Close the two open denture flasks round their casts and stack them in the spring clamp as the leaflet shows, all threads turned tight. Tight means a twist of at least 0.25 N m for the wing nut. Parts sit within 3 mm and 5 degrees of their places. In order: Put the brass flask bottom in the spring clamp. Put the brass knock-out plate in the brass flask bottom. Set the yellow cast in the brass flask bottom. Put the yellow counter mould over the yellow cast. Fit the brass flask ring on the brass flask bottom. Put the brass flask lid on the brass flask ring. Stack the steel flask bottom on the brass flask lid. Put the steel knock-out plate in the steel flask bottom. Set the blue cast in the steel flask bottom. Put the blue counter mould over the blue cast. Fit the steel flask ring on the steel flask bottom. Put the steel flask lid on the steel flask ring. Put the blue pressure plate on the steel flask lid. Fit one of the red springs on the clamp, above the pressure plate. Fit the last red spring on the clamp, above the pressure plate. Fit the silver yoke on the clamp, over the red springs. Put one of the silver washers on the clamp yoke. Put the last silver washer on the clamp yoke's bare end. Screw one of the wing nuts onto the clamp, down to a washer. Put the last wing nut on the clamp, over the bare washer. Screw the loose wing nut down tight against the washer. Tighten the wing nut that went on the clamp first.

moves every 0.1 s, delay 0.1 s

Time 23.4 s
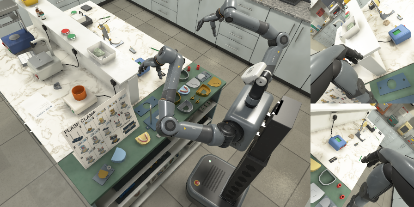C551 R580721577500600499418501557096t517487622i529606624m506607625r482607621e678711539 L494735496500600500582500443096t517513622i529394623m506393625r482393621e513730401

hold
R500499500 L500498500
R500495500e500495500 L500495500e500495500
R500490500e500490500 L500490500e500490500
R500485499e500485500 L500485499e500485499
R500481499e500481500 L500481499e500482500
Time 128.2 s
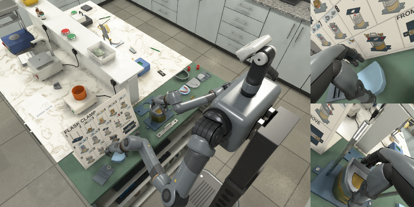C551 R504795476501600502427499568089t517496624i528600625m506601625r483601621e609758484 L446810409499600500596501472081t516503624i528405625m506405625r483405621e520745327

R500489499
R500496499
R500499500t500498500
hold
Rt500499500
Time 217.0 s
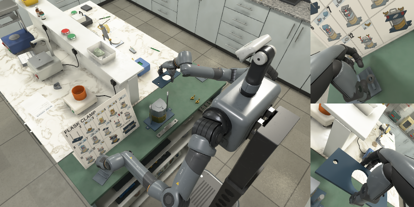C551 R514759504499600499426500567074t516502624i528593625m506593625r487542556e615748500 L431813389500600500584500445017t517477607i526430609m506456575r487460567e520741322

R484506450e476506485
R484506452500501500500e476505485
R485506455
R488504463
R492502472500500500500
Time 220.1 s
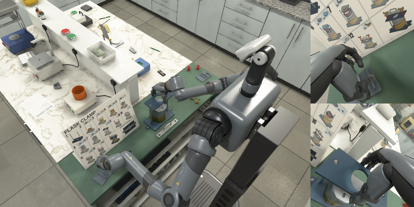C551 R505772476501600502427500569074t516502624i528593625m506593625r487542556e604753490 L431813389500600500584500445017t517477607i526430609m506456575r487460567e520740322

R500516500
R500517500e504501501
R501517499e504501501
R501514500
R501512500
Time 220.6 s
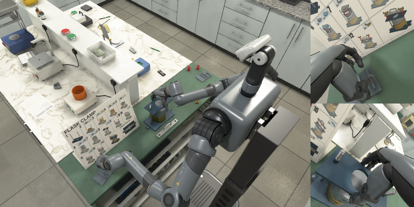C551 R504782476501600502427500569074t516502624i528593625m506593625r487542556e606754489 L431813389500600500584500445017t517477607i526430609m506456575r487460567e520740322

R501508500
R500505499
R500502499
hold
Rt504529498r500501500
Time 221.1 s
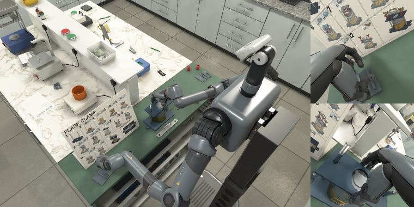C551 R504786476501600502427499569074t516502624i528593625m506593625r487542556e607755489 L431812389500600500584500445017t517477607i526430609m506456575r487460567e520740322

hold
R501502500t503522500i499488501m500490500
Rt501507500i500496500m500496500r500499500
Rt500499500i500501500m500501500r500499500
Ri500501500m500501500
Rt500498500i500502500m500502500
Rt500498500i500502500m500502500
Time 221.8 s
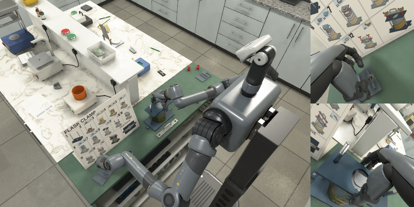C551 R505786476501600502427499569080t516499624i528596625m506596625r487542556e607755489 L431813389500600500584500445017t517477607i526430609m506456575r487460567e520740322

R500499500t500495500i500504500m500505500r500500502
R500488502t500494500i500505500m500505500r500499505
R499477507t501502500i500497500m500497500r500498510
R495480523t501511500i499489500m500489500
R491490540t501511500i499488500m500488500
R490497551t500509500i499489500m500488500e500487518
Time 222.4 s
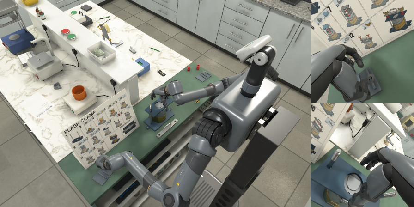C551 R503779483501600502427499569074t517502624i528592625m506592625r487540566e606752492 L431812389500600500584500445017t517477607i526430609m506456575r487460567e520740322

R491500554t500510500i499488500m500488500e501486519
R496502554t500510500i499488500m500488500
R503504552t500509500i499488500m500488500
R513507550t500509500i500495500m500495500
R521509548t500504500
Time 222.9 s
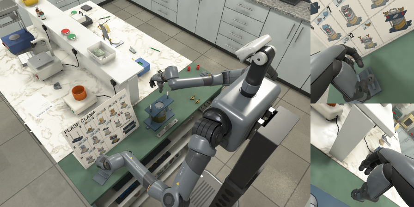C551 R501781511501600502427500569043t517515624i526574625m506575625r487540566e610747500 L431813389500600500584500445017t517477607i526430609m506456575r487460567e520740322

R527512545t500508499i500494499m500495499r500500499
R530513543t500501500i500498500m500497500r500500501e530495511
R532514541t500505499i500497499m500497499r500501500
R533513541t499500500i500501500m500501500r500500501
R533513540500499500500t500501500
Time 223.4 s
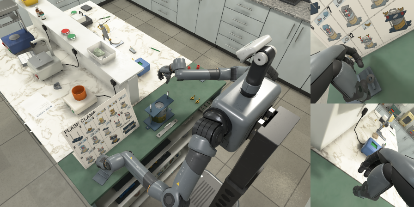C551 R516788535501600502427500569032t517522624i526571624m506571624r487540567e625744505 L431812389500600500584500445017t517477607i526430609m506456575r487460567e520741322

R532513541
R532514541
R532514541
R533514541e517490506
R532513540e515489506
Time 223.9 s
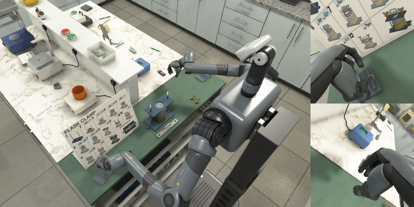C551 R533795557501600501427500568033t517522624i526571624m506572624r487540567e636740508 L431812389500600500584500445017t517477607i526430609m506456575r487460567e520741322

R532513540
R532513541
R532513541500500501500
R532513540
R531513539500500500500
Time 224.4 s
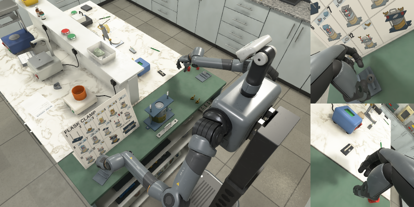C551 R550803579501600501427500568033t517522624i526571624m506572624r487540567e639736511 L431812389500600500584500445017t517477607i526430609m506456575r487460567e520741322

R529512537
R524510530
R518508521
R509504511500500500500
R503501503
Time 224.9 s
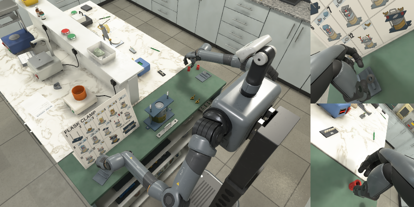C551 R563808595501600501427500568033t517522624i526571624m506572624r487540567e635733513 L431812389500600500584500445017t517477607i526430609m506456575r487460567e520741322

R500499500
hold
hold
hold
R499501500
hold
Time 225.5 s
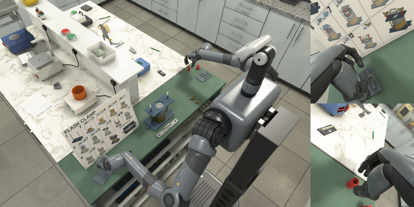C551 R563808595501600500427500568033t517522624i526571624m506572624r487540567e635733513 L431812389500600500584500445017t517477607i526430609m506456575r487460567e520741322

hold
hold
R500508500
R500516500500501501500
R499518500
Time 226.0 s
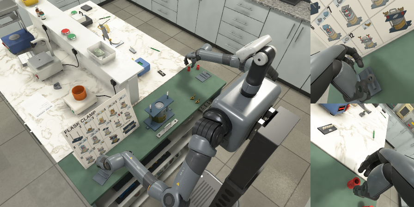C551 R563812595500600500427500568033t517522624i526571624m506572624r487540567e633734512 L431812389500600500584500445017t517477607i526430609m506456575r487460567e520741322

R500515500
R500509500
hold
hold
Rt500503500i500498500m500498500
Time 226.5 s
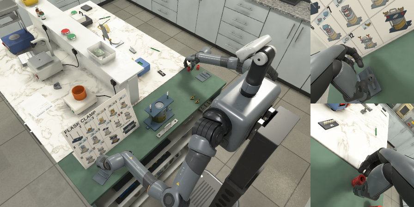C551 R563816595500600501427500569033t517522624i526571624m506572624r487540567e630736512 L431812389500600500584500445017t517477607i526430609m506456575r487460567e520741322

Rt500509500i499493500m500492500
Rt500512500i499489500m500489500
Rt500510500i499489500m500489500
Rt500503499i500499500m500499500r500500499
Rt501507497i500498498m500499498r500500497
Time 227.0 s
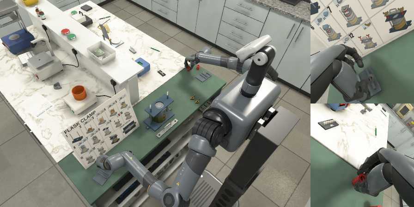C551 R563816595500600501427499569016t517530624i525563625m506562625r487540567e630736512 L431812389500600500584500445017t517477607i526430609m506456575r487460567e520741322

Rt501513495i500497498m500497497
Rt501512496i500495498r500500497
Ri499494498m500495498r500500497
Ri499493498r500500497
Rr500500497
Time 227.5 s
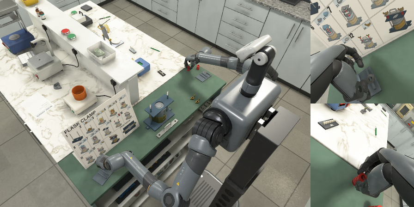C551 R563816595500600501427500569015t517533623i525564624m506564624r487540562e630736512 L431812389500600500584500445017t517477607i526430609m506456575r487460567e520741322

Rr500500497
hold
R500498500r500501497
R499487499
R497475495
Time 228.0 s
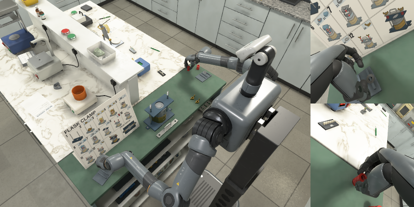C551 R562814595500600501427500569015t517533623i525564624m506563624r487541558e632735512 L431813389500600500584500445017t517477607i526430609m506456575r487460567e520741322

R490471484r500501499
R481473472e521495499
R475475464
R473476461
R473478461
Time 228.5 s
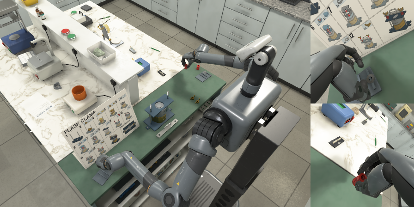C551 R553800580500600501427499569015t517533623i525564624m506563624r487542557e642734511 L431812389500600500584500445017t517477607i526430609m506456575r487460567e520740322

R473478462
R473477461
R473477461
R473477461
R472477460
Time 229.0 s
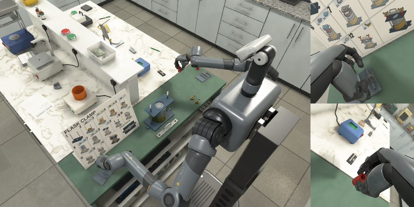C551 R538788559500600501427499569015t517533623i525564624m506563624r487542557e641736510 L431812389500600500584500445017t517477607i526430609m506456575r487460567e520740322

R472477461
R473478461
R473478461e481501502
R473477461
R473476461
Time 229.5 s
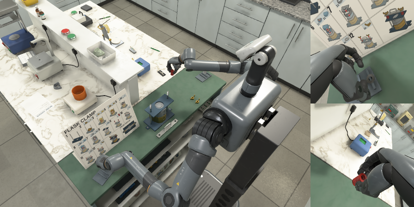C551 R524775538500600501427499569015t517533623i525564624m506563624r487542557e632738510 L431812389500600500584500445017t517477607i526430609m506456575r487460567e520740322

R473477461
R473478461
R473478460
R473479459
R474480459e466497496
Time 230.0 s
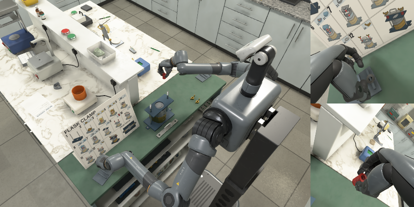C551 R509763517500600501427499569015t517533623i525564624m506563624r487542557e615739508 L431812389500600500584500445017t517477607i526430609m506456575r487460567e520740322

R477484456
R479489454
R482494451
R484498450
R486502449
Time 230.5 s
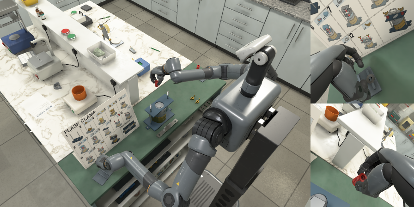C551 R499758492500600501427499569015t517533623i525564624m506563624r487542557e599740502 L431812389500600500584500445017t517477607i526430609m506456575r487460567e520740322

R488505449500499500500e476502483
R489506451
R490505454
R492504462e480496488
R494503472e484490497
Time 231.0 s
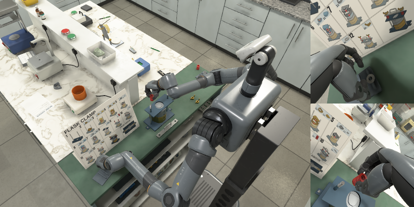C551 R493760467500600501427499568015t517533623i525564624m506563624r487542557e587740493 L431813389500600500584500445017t517477607i526430609m506456575r487460567e520741322

R497501486e491492500
R499500496
Rt502509498r500501499
hold
hold
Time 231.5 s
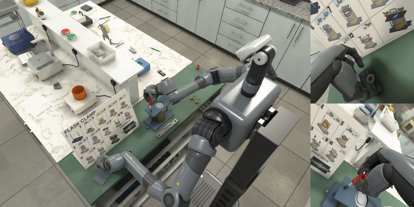C551 R492761463500600501427499568015t517532623i525564624m506563624r486543556e585738493 L431812389500600500584500445017t517477607i526430609m506456575r487460567e520740322

hold
R500501500
R501503501499500501500
R501505502499501502500
R501506501
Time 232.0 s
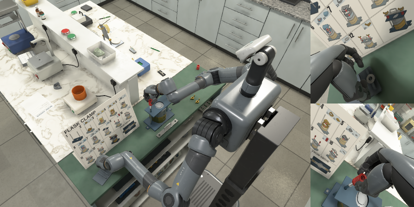C551 R492762463498600500427499568015t517532623i525564624m506563623r486543556e586739493 L431813389500600500584500445017t517477607i526430609m506456575r487460567e520740322

R501506500
R500505500
R500505500
R500503500
hold
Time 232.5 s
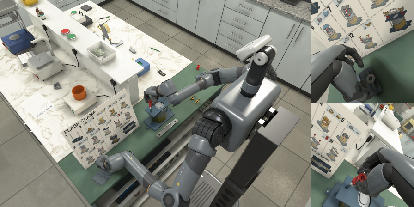C551 R492765463498600500427498568015t517532623i525564624m506563623r486543556e587740493 L431813389500600500584500445017t517477607i526430609m506456575r487460567e520740322

hold
R500509500
R500518500
R500522500
R500521500499499501500
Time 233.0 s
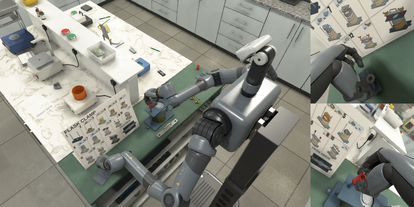C551 R492771463498600500427498568015t517532623i525564624m506563623r486543556e588742492 L431812389500600500584500445017t517477607i526430609m506456575r487460567e520740322

R500520500
R501519500e504503500
R500514500e502501501
R500510500t500510497m500496499
R500505500
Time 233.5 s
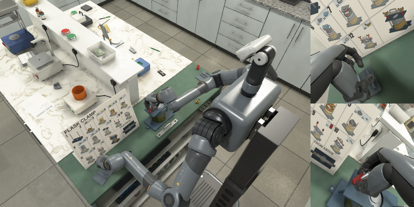C551 R492779463497600499427498568015t517532623i525563624m506563623r486543556e590744492 L431812389500600500584500445017t517477607i526430609m506456575r487460567e520741322

hold
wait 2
R500503500t500505499i500497500m500498500
R500504500t500501500i500501500m500500501
Rt500499500m500501500
Rt500498500i500502500m500502500
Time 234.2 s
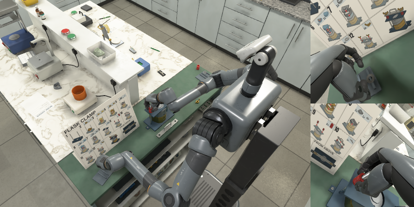C551 R492780463497600499427498568017t517531623i525565624m506564625r486543556e591744492 L431812389500600500584500445017t517477607i526430609m506456575r487460567e520741322

Rt500498500i500502500m500502499
R501498500t500497500i500503500m500503500
R501485500t500496500i500503500m500504500
R501471501t500496500i500501500m500503500r500500501
R503463505t500497500i500501500r500498504
